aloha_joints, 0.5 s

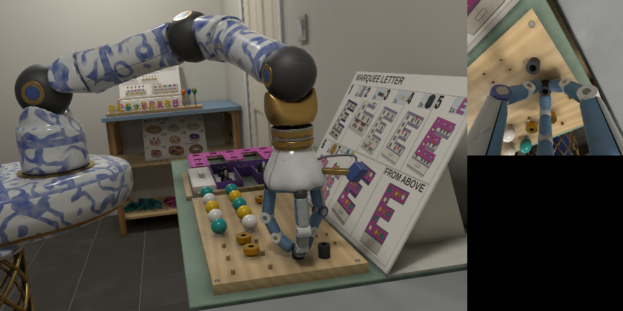R joints 36 73 -67 71 66 75 78, 282 -535 23, 0 0 -100, -100 -2 0, 13, tips 0 -14 146, 13 7 146, -13 8 146. Torso joints 516. Base. Camera -128 -1035 304, 51 83 -21, 84 -54 -7
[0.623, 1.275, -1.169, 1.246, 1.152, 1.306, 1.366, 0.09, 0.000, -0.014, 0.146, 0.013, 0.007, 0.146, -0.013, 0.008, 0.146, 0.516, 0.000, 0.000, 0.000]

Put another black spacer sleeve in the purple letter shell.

[0.559, 1.202, -1.199, 1.305, 1.108, 1.335, 1.380, 0.00, 0.000, -0.007, 0.143, 0.004, 0.002, 0.141, -0.002, 0.002, 0.141, 0.516, 0.000, 0.000, 0.000]
